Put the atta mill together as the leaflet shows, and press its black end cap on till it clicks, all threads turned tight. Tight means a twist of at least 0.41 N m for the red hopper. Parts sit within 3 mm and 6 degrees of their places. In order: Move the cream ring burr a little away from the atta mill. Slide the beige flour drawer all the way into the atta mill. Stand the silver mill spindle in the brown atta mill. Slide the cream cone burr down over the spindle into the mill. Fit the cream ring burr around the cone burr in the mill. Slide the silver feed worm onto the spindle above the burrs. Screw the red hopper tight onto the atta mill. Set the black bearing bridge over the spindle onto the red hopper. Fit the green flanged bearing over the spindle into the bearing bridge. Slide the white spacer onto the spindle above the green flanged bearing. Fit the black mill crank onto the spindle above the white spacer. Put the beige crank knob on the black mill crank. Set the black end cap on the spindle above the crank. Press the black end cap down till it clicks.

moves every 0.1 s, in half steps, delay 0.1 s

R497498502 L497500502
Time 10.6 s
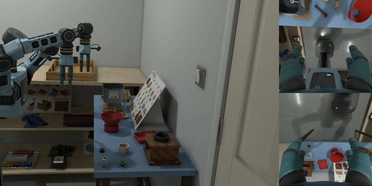C515 R419590607500600500483500598112t519434631i519566631m481566631r481434631e355560574 L427587683500600500517500401112t519566631i519434631m481434631r481566631e366565716

R498496501 L497496502
R498488501e503490500 L497490502e502492499
R498478501e503480500 L497480502e502480499
R497468502e500468500 L497468502e501468502
R497458502e500458500 L497458502e502460499
R497448502e501450502 L497448502e504456495
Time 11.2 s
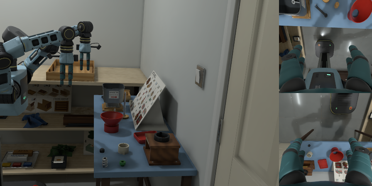C515 R419586607500600500483500598112t519434631i519566631m481566631r481434631e355555574 L427583684500600500517500401112t519566631i519434631m481434631r481566631e366560716

R497438502e502446503 L497438502e507458490
R497434502e504444505 L497436502e508460487
R497440502e502446503 L497440502e506456491
R497446502e501448502 L497448502e503452498
R497448502e501448502 L496448501e502452499
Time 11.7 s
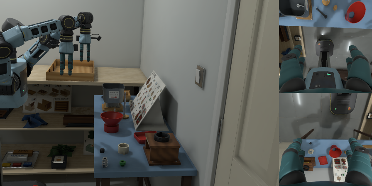C515 R419573607500600500483500598112t519434631i519566631m481566631r481434631e355543574 L427570684500600500517500401112t519566631i519434631m481434631r481566631e367550715

R498446501e501448502 L496448501e503452498
R498448501e502450499 L497450502e502450499
R497448500e503450500 L497448502e502450499
R497446502e501448502 L497446502e503452498
R497446502e501448502 L497448502e502450499
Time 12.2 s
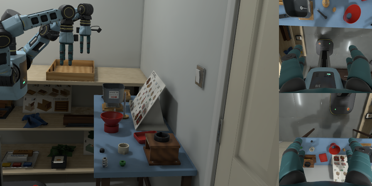C515 R419562607500600500483500598112t519434631i519566631m481566631r481434631e355532574 L427558684500600500517500401112t519566631i519434631m481434631r481566631e367539715

R497446502e501448502 L497448502e502450499
R497446502e503448500 L497446502e503450498
R497446502e503448500 L497446502e503450498
R497448502e502448499 L497450502e501448502
R497446502e501448502 L497446502e502450499
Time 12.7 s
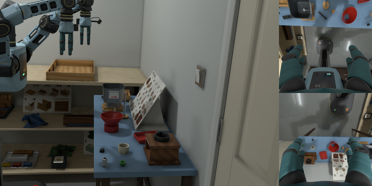C515 R419550607500600500483500598112t519434631i519566631m481566631r481434631e355520574 L428547683500600500517500401112t519566631i519434631m481434631r481566631e367527715

R497446502e501448502 L495446504e500448500
R497444502e501448502 L495446504e503450498
R496446501e501448502 L497448502e502450499
R497448502e502448499 L496450501e501448502
R497448502e502448499 L496448501e500448500
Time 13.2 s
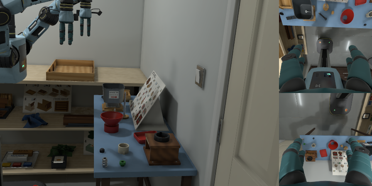C515 R419539607500600500483500598112t519434631i519566631m481566631r481434631e355508574 L428535684500600500517500401112t519566631i519434631m481434631r481566631e367515715

R497448502e503448500 L495448504e500448500
R497450502e502450499 L495452504e500448503
R497458502e500452497 L497460502e497444510
R497470502e502462496 L497470502e497454510
R497482502e500476497 L497482502e499472506
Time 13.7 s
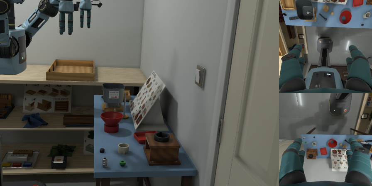C515 R419528607500600500483500598112t519434631i519566631m481566631r481434631e355498574 L427525683500600500517500401112t519566631i519434631m481434631r481566631e366503716

Le501492502
R498494501
hold
hold
hold
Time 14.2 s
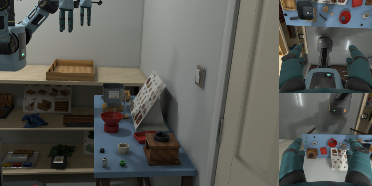C515 R419527607500600500483500598112t519434631i519566631m481566631r481434631e355497574 L428523683500600500517500401112t519566631i519434631m481434631r481566631e366501717

hold
B505499500
B515498499
R501500502 B526497498
B535496498
B542495498
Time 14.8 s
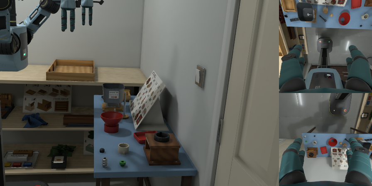C515 R425526607500600500483500599112t519434631i519566631m481566631r481434631e364497574 L434523683501600500517500401112t519566631i519434631m481434631r481566631e377502717

B548495498
B550494497
B551494497
B549494497
B545495498
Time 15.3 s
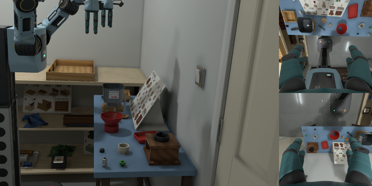C515 R453527607500600500484500599112t519434631i519566631m481566631r481434631e390497575 L462523684500600500516500401112t519566631i519434631m481434631r481566631e404501718

B538496498
B530497498
B520498499
B510499500
hold
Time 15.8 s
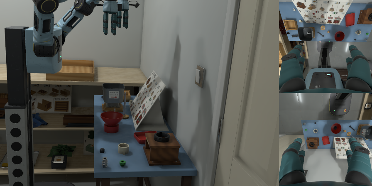C515 R470527607500600500484500599112t519434631i519566631m481566631r481434631e403497575 L480523684500600500515500401112t519566631i519434631m481434631r481566631e418501718

hold
hold
hold
hold
hold
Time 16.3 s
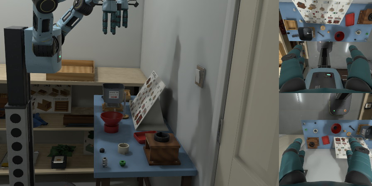C515 R469527607500600500484500599112t519434631i519566631m481566631r481434631e404497576 L478523684500600500515500401112t519566631i519434631m481434631r481566631e418502718

hold
hold
hold
hold
hold
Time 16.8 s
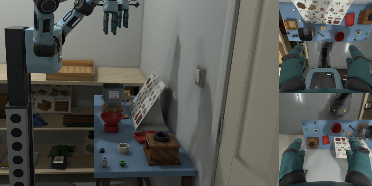C515 R469527607500600500484500599112t519434631i519566631m481566631r481434631e404497575 L479523684500600500515500401112t519566631i519434631m481434631r481566631e418501718

hold
R499500496
R503506470502500496500
R511518429504500492500e489524466
R522540380504500489500e481544445
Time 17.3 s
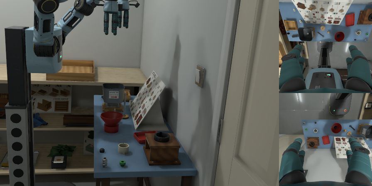C515 R470528605501600500484500599112t519434631i519566631m481566631r481434631e403499573 L479523684500600500515500401112t519566631i519434631m481434631r481566631e418501718

R526572339506496488500e476566428
R527612314506490491500e476592415
R523660312504478492500e484616412
R521706336500466497500e496638418
R522742380498450501500e511652432
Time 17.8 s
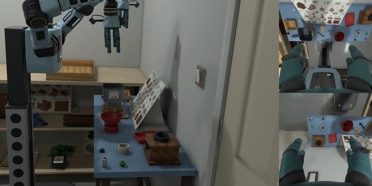C515 R476550568508599507477495597112t519434631i519566631m481566631r481434631e398520555 L479523684500600500515500401112t519566631i519434631m481434631r481566631e418502718

R527762439495432506500e531658451
R534762499492418506500e551656471
R540744553489408506500
R544708587488404501500e570626510
R540668603489408498500e567598522
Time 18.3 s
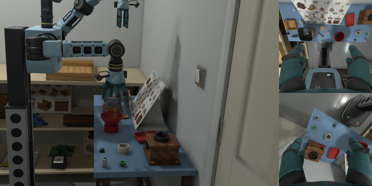C515 R484605561500600507429495570112t519434631i519566631m481566631r481434631e409552549 L479523684500600500515500401112t519566631i519434631m481434631r481566631e418501719

R533622600489420496500e561572527
R524580582491440494500e545550523
R513544553494462495500e530532517
R505520526e513512508
hold
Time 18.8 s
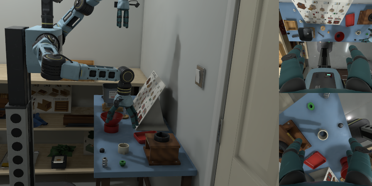C515 R490627578500600500404500529112t519434631i519566631m481566631r481434631e418563553 L479523684500600500515500401112t519566631i519434631m481434631r481566631e418501718

hold
hold
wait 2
R497496502
hold
R495496504
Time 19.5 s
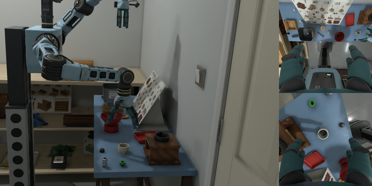C515 R490627578500600500404500528112t519434631i519566631m481566631r481434631e418563553 L479523684500600500515500401112t519566631i519434631m481434631r481566631e418501718

hold
hold
hold
R502520493500492500500t500508500i500492500m500492500r500508500 L490514533500498500500
R508546487500484500500t500512500i500488500m500488500r500512500 L483528563500496500500e476464588
R511566482498478501500t500511500i500489500m500489500r500511500 L474542595500494500500e465460622
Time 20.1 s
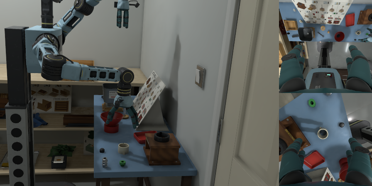C515 R490629577500600500403500526107t519439632i519562632m481562632r481438632e419564554 L479525686500600500516500401112t519566631i519434631m481434631r481566631e416498725

R513574480497476500500t500511500i500489500m500489500r500511500 L468550610e466476631
R512568483499478498500t500511500i500489500m500489500r500511500 L467556618500494500500e467492628
R508556484499482498500t500511500i500489500m500489500r500511500 L467556615500494500500e471510625
R504534489499488498500t500509500i500490500m500490500r500510500 L469556614500494500500e471520617
Rt500503500i500495500m500495500r500505500 L469556614500494500500e474534615
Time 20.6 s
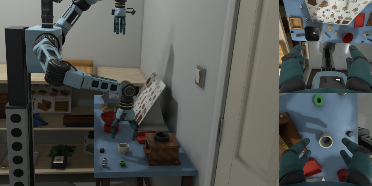C515 R493644573499600500401499510072t519457631i519545632m481545632r481455632e421569557 L473536710501600500520500402112t519566631i519434631m481434631r481566631e408496754

Rt500514499i500479498m500479498r500521498 L468556617501494502500e470538606
Rt500503500i500496500m500496500r500504500 L469556619501494502500e469546601
Rt500514497i500479496m500479496r500521496 L469554619501494502500e467552595
Rt500495500i500507500m500507500r500493500 L470556616501492502500
L470556616501492502500e462562582
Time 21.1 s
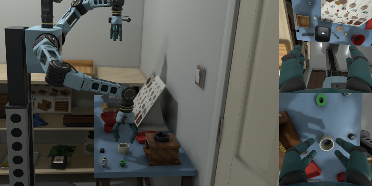C515 R494645573500600500400500508042t519470630i519528630m481528630r481472630e421569557 L466549735501600499525499403112t519566631i519434631m481434631r481566631e400506777

L470556616501492502500e460568576
L469556619501494502500
L469556619501494502500
L469556619501494502500e454572552
L470556616503494500500e457574545
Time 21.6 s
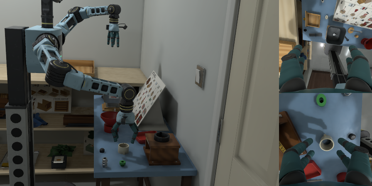C515 R494645573500600500400500508061t519461631i519539631m481539631r481461631e421569557 L460561761500600499530499405112t519566631i519434631m481434631r481566631e389522792

L470556616503494500500e452572539
L470556616503492500500
L470556616501492502500
L472552612501494502500
L475546597501494502500
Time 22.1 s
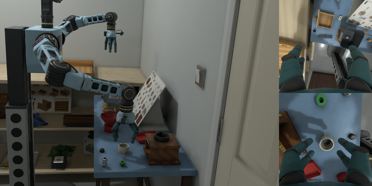C515 R493645573500600500400500508061t519461631i519539631m481539631r481461631e421569557 L454574786501600499535499406112t519566631i519434631m481434631r481566631e379537799

L480536576
L488522547
L493508520
L496500505
hold
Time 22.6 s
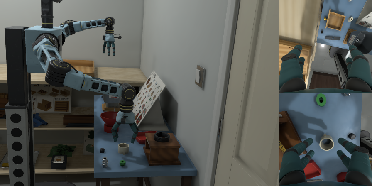C515 R493645573500600499400500508061t519461631i519539631m481539631r481461631e422569557 L451580799500600499537499407112t519566631i519434631m481434631r481566631e376541800

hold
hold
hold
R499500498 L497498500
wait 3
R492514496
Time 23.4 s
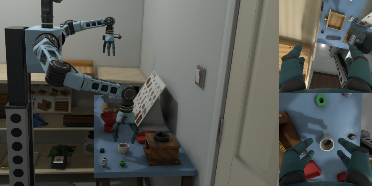C515 R494645573500600499400500508061t519461631i519539631m481539631r481461631e422569557 L451580799500600500537500407112t519566631i519434631m481434631r481566631e376541800

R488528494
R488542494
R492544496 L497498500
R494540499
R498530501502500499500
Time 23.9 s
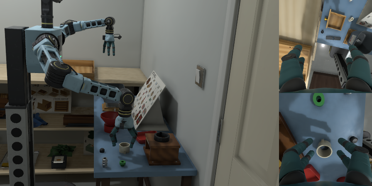C515 R492652572500600499400500508061t519461631i519539631m481539631r481461631e422572558 L451580799500600500537500407112t519566631i519434631m481434631r481566631e376541800

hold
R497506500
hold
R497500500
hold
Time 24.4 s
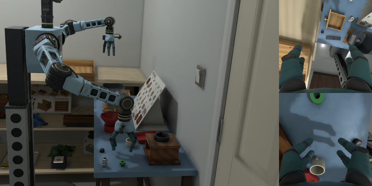C515 R492655572500600500400500508061t519461631i519539631m481539631r481461631e422573558 L451579799500600500537500407112t519566631i519434631m481434631r481566631e376541800

R500496500
R500474500
R501450504
R507440520500504500500
R517446540500508500500
R529466561500508500500
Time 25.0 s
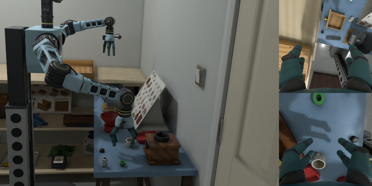C515 R493647574500600500400500510061t519461631i519539631m481539631r481461631e422570557 L451579799500600500537500407112t519566631i519434631m481434631r481566631e376541800

R536486573500508500500
R532498569500508500500
R525502556500506500500
R514502535500504500500
R505500516
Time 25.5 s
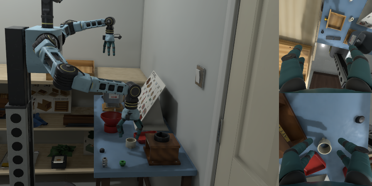C515 R500645588500600500401500515061t519461631i519539631m481539631r481461631e429575563 L451580799500600500537500407112t519566631i519434631m481434631r481566631e376541800

hold
hold
hold
R499514498
R498530497
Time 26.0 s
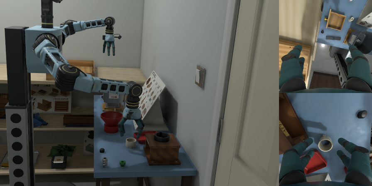C515 R500646589500600500401500516061t519461631i519539631m481539631r481461631e429575564 L451580799500600500537500407112t519566631i519434631m481434631r481566631e376541800

R498542497
R498544497
R497538500
R497528500
R497516500
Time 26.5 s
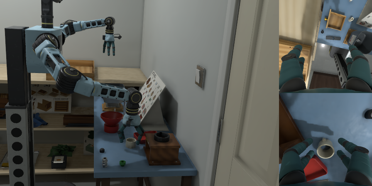C515 R500654589500600500401500516061t519461631i519539631m481539631r481461631e430579566 L451580799500600500537500407112t519566631i519434631m481434631r481566631e376541800

hold
hold
hold
Rm500492500r500508500
Rm500493501r500507501
Rm500490499r500510499
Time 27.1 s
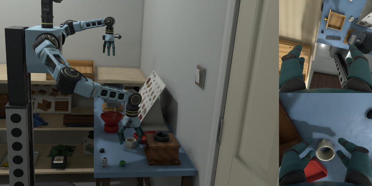C515 R500655589500600500401500516061t519461631i519539631m481534631r481466631e430579566 L451580799500600500537500407112t519566631i519434631m481434631r481566631e376541800

Rm500490499r500510499
Rm500490499r500510499
Rm500490498r500510498
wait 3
R499480498
R494462499
R476452495
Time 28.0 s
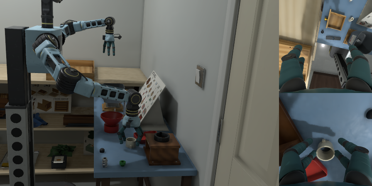C515 R500653589500600500401500516061t519461631i519539631m481531631r481469631e430578565 L451580799500600500537500407112t519566631i519434631m481434631r481566631e376541800

R460458493
R460490493
R471524495
R485542496
R494538499
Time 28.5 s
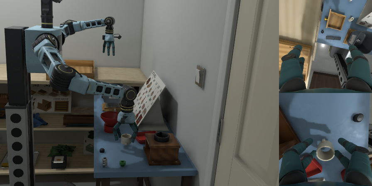C515 R494652588500600500401500516061t519461631i519539631m481531631r481469631e425576561 L450579799500600500537500407112t519566631i519434631m481434631r481566631e376541800

R497522500
hold
hold
hold
hold
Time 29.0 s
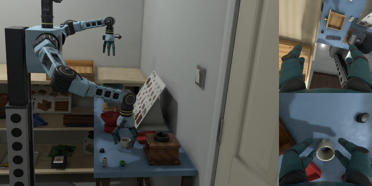C515 R494655588500600500401500516061t519461631i519539631m481531631r481469631e425577562 L450579799500600500537500407112t519566631i519434631m481434631r481566631e376541800

Rm500493499r500507499 L505528496500482500500t500494500i500506500m500506500r500494500
R500496500m500498500r500502500 L512558493502464499500t500488500i500512500m500512500r500488500
R500480500t500499500i500501500m500501500r500499500 L519590488502446499500t500488500i500512500m500512500r500488500e514518502
R497460500t500498500i500502500m500502500r500498500 L525604486502438499500t500489500i500511500m500511500r500489500e518520501
R495430496t500499500i500499500m500502500r500498500 L526612485500432500500t500489500i500511500m500511500r500489500
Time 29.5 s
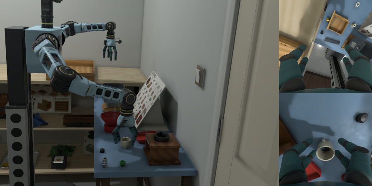C515 R494652588500600500401500516063t519460631i519540631m481532631r481468631e425576561 L454593797500600500561501421090t519552631i519447631m481447631r481553631e377544800

R492408489t500501500i500499500m500505500r500495500 L526614485500430497500t500489500i500511500m500511500r500489500
R489390486t500501500i500499500m500506500r500494500 L526616485500430497500t500489500i500511500m500511500r500489500
R485380481 L526616485500430497500t500489500i500511500m500511500r500489500
R484374479 L528616487502430499500t500489500i500511500m500511500r500489500e550518493
R486372478 L528616487502430499500t500488500i500511500m500511500r500489500e553526490
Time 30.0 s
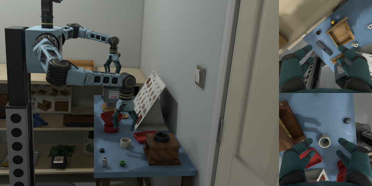C515 R492629585501600500401501516062t519461631i519539631m481538631r481462631e421566555 L460618794499600501593501463056t519535631i519462632m481462632r481538631e386546799

R485372476 L526614485500432497500t500488500i500512500m500512500r500488500e558528486
R483372478 L525608486500434497500t500494500i500512500m500512500r500488500
R483372478 L522590489500444497500t500495500i500506500m500506500r500494500
R483372478 L516572491500456497500t500499499i500503499m500503499r500497499
R483374478 L510542493500474497500t500493498i500508498m500508498r500492498
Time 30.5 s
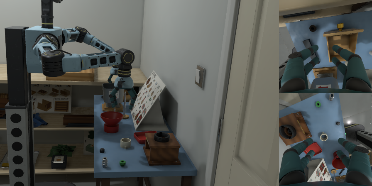C515 R489601580501600500401501516062t519461631i519539631m481538631r481461631e418558552 L466641792499600500600501507032t519524631i519475631m481475631r481525631e398551796

R483380480 L503520498t500499500i500502500m500502500r500498500
R484396482 L500504500502496499500t500496499i500507498m500507498r500493498
R488416487 Lt500502501i500499501m500499501r500501501
R491448492
Lt500502501
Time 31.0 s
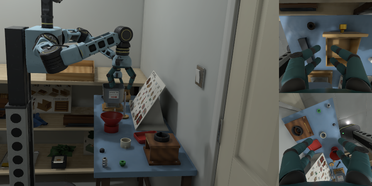C515 R486580576501600500401501516062t519461631i519539631m481538631r481461631e419555553 L467643791500600501599500513026t519522631i519479631m481479631r481521631e399552795

Li500499500m500499500r500501500
hold
hold
L499514496499498498500
L501528494
L502540493497498500500
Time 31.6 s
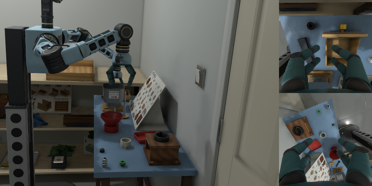C515 R486580576500600500401500516062t519461631i519539631m481538631r481461631e420555553 L467644791500600501599500513028t519522631i519478631m481478631r481522631e400553795

L501542494497498500500
L498538497
L499528498
L497516500
hold
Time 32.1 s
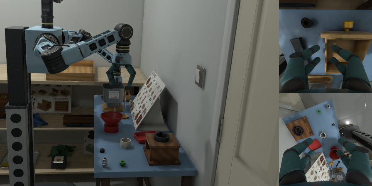C515 R486580576500600500401500516062t519461631i519539631m481538631r481461631e420555553 L467653790500600499599500515028t519522631i519478631m481478631r481522631e403556794

hold
hold
Lt500494500i500505500m500505500r500495500
hold
Lt500494500i500505500m500505500r500495500
Lt500494500i500505500m500505500r500495500
